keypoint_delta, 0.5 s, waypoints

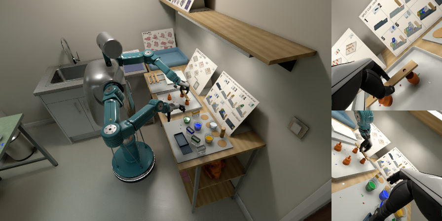R 18 760 808, 17 98 12, 80 -21 57, 96, tips 15 -12 123, 21 106 124, 4 106 125. L 108 854 1173, 1 100 2, -95 1 -31, 5, tips 15 -31 124, 16 -63 125, 6 -41 64. Base. Camera 1832, -4 66 75, 100 6 0

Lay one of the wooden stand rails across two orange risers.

R500500500 L500512500504500501494500498t501485496i501514495m500500500 B500500500
